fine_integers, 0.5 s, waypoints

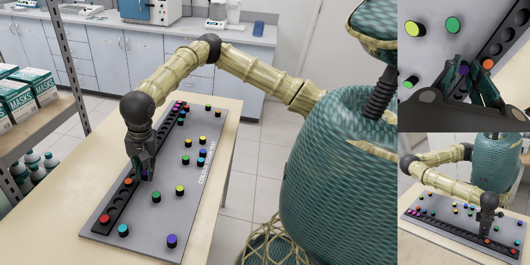R 618 171 919, 1 -1 -100, 95 32 0, 22. Camera 315 646 1486, 22 -77 -60, -95 -31 4
61772,17102,91893,18307,25415,-67,2241

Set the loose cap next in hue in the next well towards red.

63309,8306,94424,18776,25072,-54,0
